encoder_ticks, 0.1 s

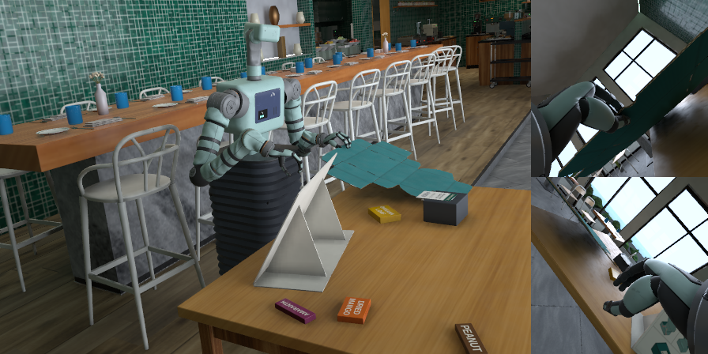R joints -2 31 13 136 68 -81 20, 411 -290 144, 32 12 -94, 88 32 34, 30, tips 13 18 105, 18 60 106, 4 61 105. L joints 4 13 -42 125 -47 -59 76, 440 73 156, 82 -2 -57, -57 0 -82, 0, tips 12 -33 104, 17 -43 103, 2 -44 102. Torso joints 251. Base. Camera 1487 -1826 642, -60 76 -26, 80 60 -10
2022,2399,2198,3591,2817,1122,2273,30,13,18,105,18,60,106,4,61,105,2092,2195,1569,3475,1511,1378,2913,0,12,-33,104,17,-43,103,2,-44,102,251,0,0,2048

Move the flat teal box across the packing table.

2022,2399,2198,3590,2817,1123,2272,30,13,18,104,18,61,105,4,61,105,2092,2194,1570,3475,1512,1379,2913,0,16,-58,92,17,-25,93,4,-37,98,251,0,0,2048
